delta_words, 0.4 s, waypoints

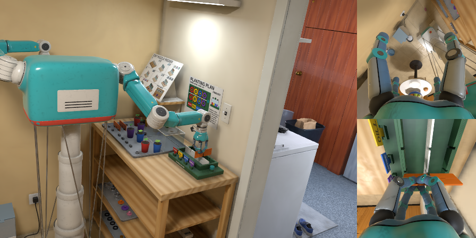R 213 758 1693, 5 100 0, 98 -4 -20, 2, tips 0 -8 122, 8 0 122, 0 8 122, -8 0 122. L -745 507 1879, 0 100 0, 85 0 53, 126, tips 0 73 123, 73 0 123, 0 -73 123, -73 0 123. Base. Camera 872, 4 32 95, 99 -12 0

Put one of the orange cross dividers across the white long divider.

R left 1 down 7 near 3 tipnear 1 tipleft 2 close 2t502519486i475500481m504470474r527500479 L right 0 tipaway 0
